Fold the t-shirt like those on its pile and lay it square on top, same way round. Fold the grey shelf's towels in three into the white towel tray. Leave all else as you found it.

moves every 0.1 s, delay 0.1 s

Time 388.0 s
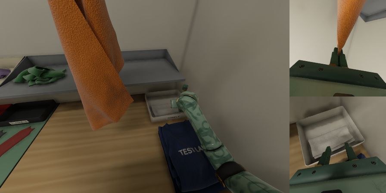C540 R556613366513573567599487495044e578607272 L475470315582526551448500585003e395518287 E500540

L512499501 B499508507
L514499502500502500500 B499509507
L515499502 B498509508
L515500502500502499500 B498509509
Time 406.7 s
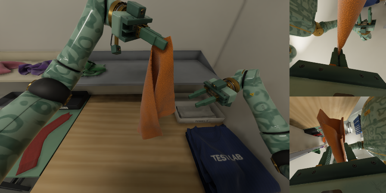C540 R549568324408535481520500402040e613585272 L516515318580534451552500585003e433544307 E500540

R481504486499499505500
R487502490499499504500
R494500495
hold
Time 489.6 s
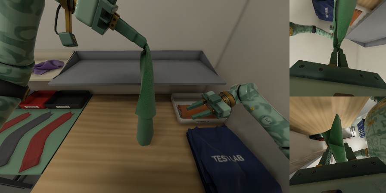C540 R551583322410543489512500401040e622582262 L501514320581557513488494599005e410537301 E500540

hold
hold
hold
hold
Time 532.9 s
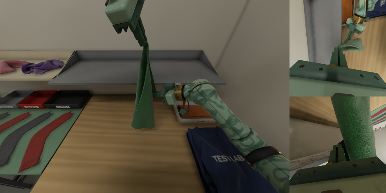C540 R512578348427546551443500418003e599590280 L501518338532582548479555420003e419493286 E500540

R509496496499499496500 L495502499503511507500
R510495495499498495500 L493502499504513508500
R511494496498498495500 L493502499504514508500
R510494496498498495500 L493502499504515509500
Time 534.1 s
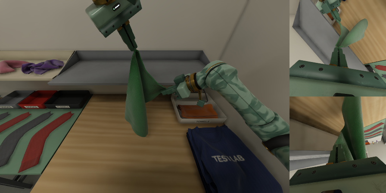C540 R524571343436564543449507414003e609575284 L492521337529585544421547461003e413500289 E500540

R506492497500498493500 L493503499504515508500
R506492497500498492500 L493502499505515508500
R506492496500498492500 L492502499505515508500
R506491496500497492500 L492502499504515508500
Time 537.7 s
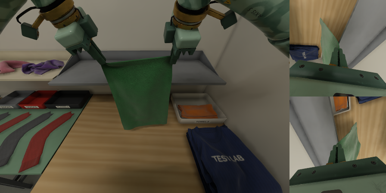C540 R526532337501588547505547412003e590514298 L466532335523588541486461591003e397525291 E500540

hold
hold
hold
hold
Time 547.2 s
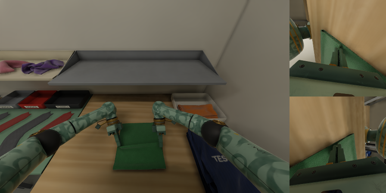C540 R525647313505574433500433426003e567582297 L464647313529572437497567575002e414585288 E500540

R501499499500500500515 L500499500499500500515
hold
hold
L500500499
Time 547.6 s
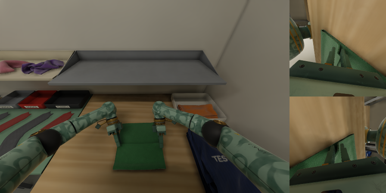C540 R526647313505574433500433426018e567582297 L464647313529571436497567574017e415585289 E500540

R499500500
hold
hold
hold
R500498505502500500500 L500498504503501501500
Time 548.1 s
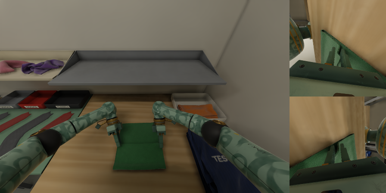C540 R525647313505574433500433426018e567582297 L464647313529571436497567574017e415585289 E500540

R499496511505500501500 L499497509505502502500
R499495516508500501500 L499496513507502502500
R500495519510500501500 L499496514508502503500
R499496520511500502500 L499496515510502504500
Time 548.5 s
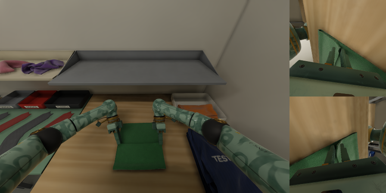C540 R525646318504580440501440420018e567581298 L464646317525577441497561579017e415584290 E500540

R499498519512499502500 L499497516512502504500
R499499518513499501500 L499498516513502504500
R499500518513500501500 L500498516513502504500
R499500517513500501500 L500499516513502504500
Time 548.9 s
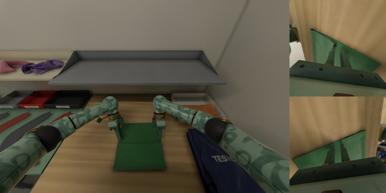C540 R525645326503589455503455411018e570580298 L463645324518587455497546588017e414582290 E500540

R499500516513500501500 L500499516513501504500
R499500512511500501500 L500499512510501504500
R499500507507500501500 L500499508507501503500
R500500503 L500500504
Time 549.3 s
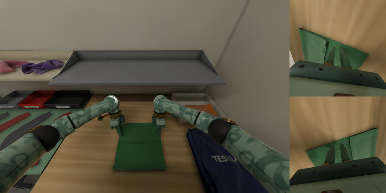C540 R524645333501596471503471404018e573580298 L463645330512594469496531595017e414582291 E500540

R501500501501500500500
hold
hold
R500500507504500500512 L500500507504500501512
R499502517508500500500 L500502516508501503500
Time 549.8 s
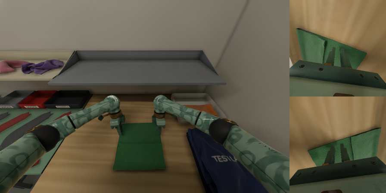C540 R524645333501596472504472404018e574580297 L463645331511595471496530595017e414582291 E500540

R499503525511500500500 L500503523512501504500
R499504529512500501500 L500504528514501505500
R499505531511500501500 L500505530512501505500
R499506530509500500500 L500505529510500504500
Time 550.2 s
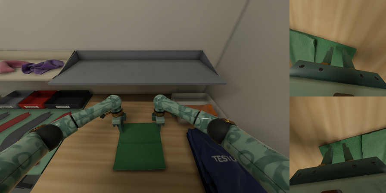C540 R524646343501599486504486401030e572580298 L463647340506599486497514599029e416582292 E500540

R499504524507500500500 L499505522507500503500
R499503516505500500500 L499504515504500503500
R499501507 L500502507
R500500502 L501500502
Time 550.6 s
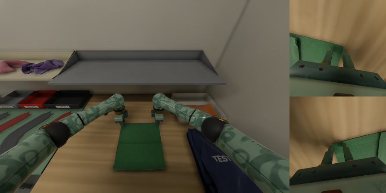C540 R523649353500600496504496400030e566579299 L463649350500600495496505600029e422581294 E500540

L500499500
hold
hold
R500503500499500500500 L500503500499500500500
R500506500497500500500 L499507500498500500500
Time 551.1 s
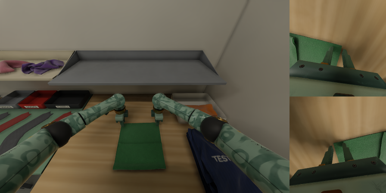C540 R523649354500600497503497400030e566579299 L463649351500600496496504600029e423581294 E500540

R500507501496500500500 L499509500497500499500
R501507501497500500500 L499508500497500500500
L500505500498500500500
hold
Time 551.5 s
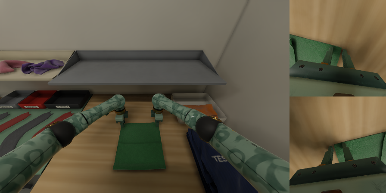C540 R523652354500600492504492400030e561579299 L462652351500600492496508600030e426582295 E500540

hold
R500502499500500500470 L500500500500500500470
hold
hold
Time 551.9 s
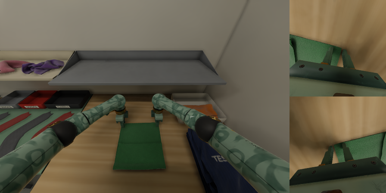C540 R523652354500600492503492400030e560579299 L462653352500600491496509600030e427582295 E500540

hold
hold
hold
R501497497502500499500 L499495496503500500500
R501490492505500499500 L499488492505500501500
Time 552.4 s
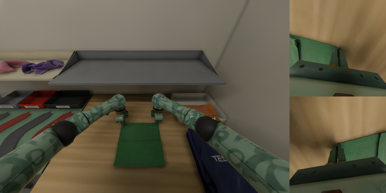C540 R523652354500600491503492400004e560579300 L463652352501600491496509600004e427582296 E500540

R501483486508500500500 L499481486507500501500
R502479481509500501500 L500477482508500500500
R501477478508500501500 L500476479508500500500
R501477478507500500500 L500476479507500500500
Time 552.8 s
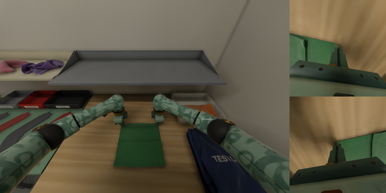C540 R523645349500600502503502400004e574581297 L463645346500600502496498600004e415582291 E500540

R501477478505500500500 L500477479506500500500
R501477476505500500500 L500477477505500500500
R501479475505500500500 L500479476505500501500
R501483474505500500500 L500483475505500501500e485498491
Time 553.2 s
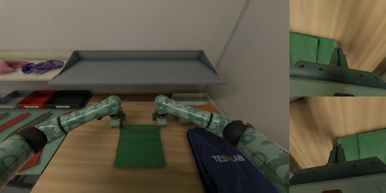C540 R524637341499599510503510401004e586580295 L463637338500599511497489599004e405580287 E500540

R502489474506500500500 L500490475506500500500
R502495473507500500500 L500496474507500500500
R501499471507500500500 L501500471507500501500
R501501469508500500500 L501501471508500501500
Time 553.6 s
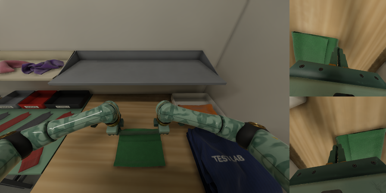C540 R524631328499598521503521402004e593579292 L463631326500598521497479598004e399580283 E500540

R501502469508500500500 L500502471508500500500
R501503471508500500500 L500503471508499500500
R501506472508500500500 L500506473508499501500
R501510473507500500500 L501510474507500501500
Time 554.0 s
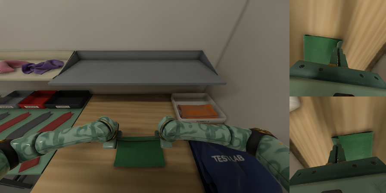C540 R525632316498595532503532405004e597582288 L464632314499595532496468595004e395582277 E500540

R501515475506500499500 L501515476506500501500
R501519476506500499500 L500520477506500500500
R501521477505500500500 L500522477505500500500
R501520478504500500500 L500521478504500500500
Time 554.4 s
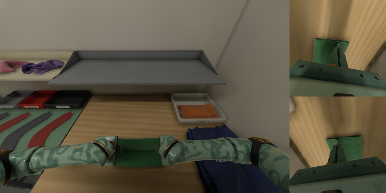C540 R525637306499592540503540409004e598589282 L464636305498592540497460591004e394588270 E500540

R501517483503500500500 L501517484
R500512489 L500512490502500501500
R501507495 L500506495
L500502498500500500500
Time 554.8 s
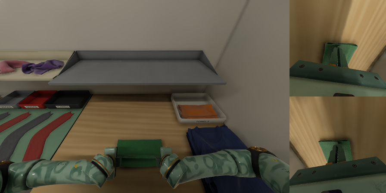C540 R525645298499589545503545411004e598594277 L464645297498589545497455589004e394592265 E500540

hold
R500499500
R500499500501500500514 L499499500500500500514
hold
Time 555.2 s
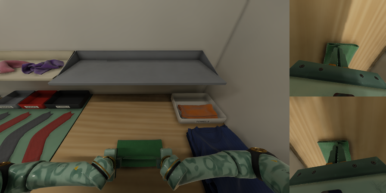C540 R525646297499589545503545411004e598594277 L464646296498589545497455589004e394593264 E500540

R500500500500500500500
hold
hold
hold
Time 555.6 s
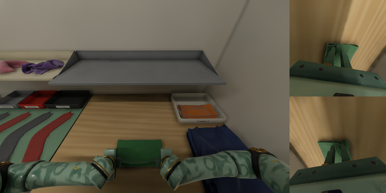C540 R525646297498589545503545411018e598594277 L464646296498589545497455589018e393592264 E500540

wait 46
R500499495498500500500 L501500495498500500500
R501498491496500500500 L501499490496500500500
R501497488494500500500 L500497487494500500500
R500495486492500499500 L500494486492500500500
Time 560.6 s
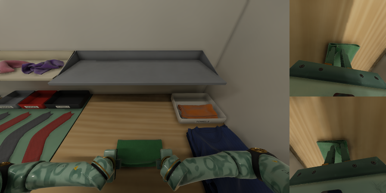C540 R525645295498590543503543410018e599594276 L465646294498591542497458590018e394593264 E500540

R500493487490500499500 L500492487491500500500
R500491489490500500500 L500491489491500500500
R501491492492500500500 L500492491492500500500
R500493494495500500500 L501493494494500500500
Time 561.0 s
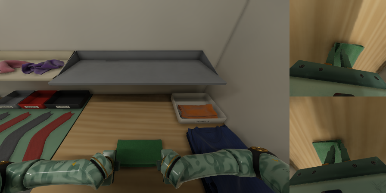C540 R526643290499595530503530405018e598593278 L464643289499595531497469595018e393592265 E500540

R500496497
hold
L500499500
hold
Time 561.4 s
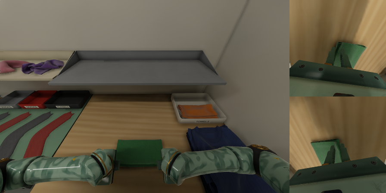C540 R526641289499597526503526404018e598592279 L465641287499597526497474597018e394591266 E500540

R500500500500499500532 L500499500500501500532
R500498501500496499500 L500499501501504500500
R500497502501492498500 L500497503501508501500
R499496504502488498500 L500495504502512503500
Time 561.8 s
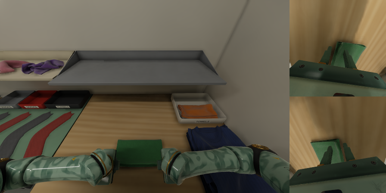C540 R526641289499597526505526404035e598592279 L465641287499597526498474597038e393591266 E500540

R499495505502485497500 L500495505502515503500
R500494505503483497500 L500495505502517503500
R500495505503483497500 L500495505502517503500
R500496505502484497500 L500495505503516503500
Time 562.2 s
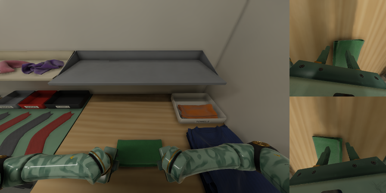C540 R525639291497596528524528407050e599590281 L465639289501596528517472594050e392589268 E500540

R499496506502484497500 L500496506503516503500
R499496506503484497500 L500497506503516503500
R499497505503484497500 L500497506503516503500
R499498506502483497500 L500498505502516503500
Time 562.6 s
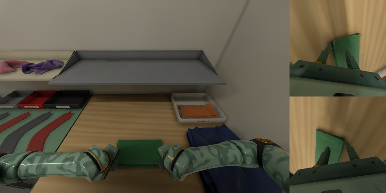C540 R525637293494595531550530419050e601587282 L465637292504595532544470585050e391586269 E500540

R499498506502484498500 L500498505502516503500
R500499506503484498500 L500499506503516503500
R500499506504484497500 L501499506503516503500
R499499506504485496500 L500499507504516504500
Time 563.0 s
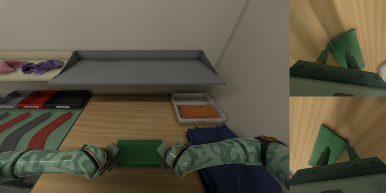C540 R525636296489594533569531435050e603584283 L465636294508594534564469570050e389583269 E500540

R499500506505485496500 L500500507505516504500
R499500507505485497500 L500500507505516503500
R500500507505485497500 L500500507505515503500
R500501507506485497500 L500501507506515504500
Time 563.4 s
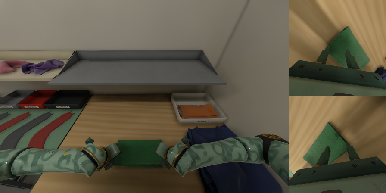C540 R524636298487592536582530452050e604582283 L465636297511592537579470554050e387581269 E500540

R499502507506485496500 L500502507506515504500
R499502507505486496500 L501502507506515504500
R499502507505486497500 L501503507505515504500
R500502507506485497500 L500503508505515504500
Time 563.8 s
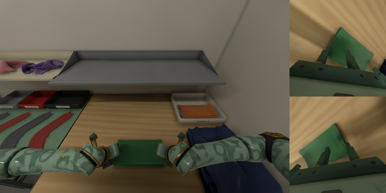C540 R524637302483590541593528477050e605580284 L465637301515589542591471529050e386579269 E500540

R500503506506485497500 L500503508506516503500
R499504507505485496500 L500504508506516503500
R499504507505486496500 L500504507505515504500
R499503506504489498500 L500503506504512503500
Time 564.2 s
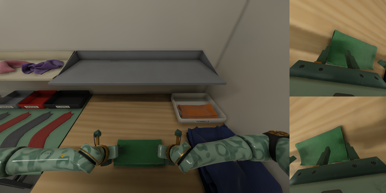C540 R524639305478587544597524500050e607578284 L465639304520587545597475504050e384577269 E500540

R500502503503492499500 L501502504503508502500
R500500501502496499500
L500500500500501500500
R500500500
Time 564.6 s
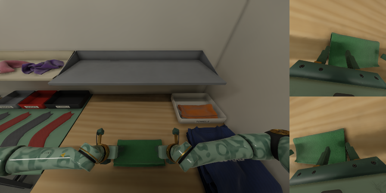C540 R524640307475586545597521513050e608577284 L465640306523586546597479491050e383576269 E500540

hold
L500501499
R500503500 L500504499
R500507500 L500508499
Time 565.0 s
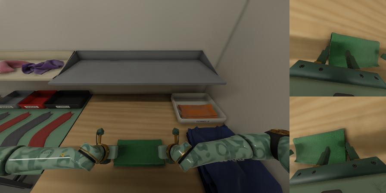C540 R524640307475586545597521513050e608577284 L465641306523586546597479490050e383576269 E500540

R499511499 L500511500
R499514499 L501513500
R499515499 L501515500
R500514499 L500514500
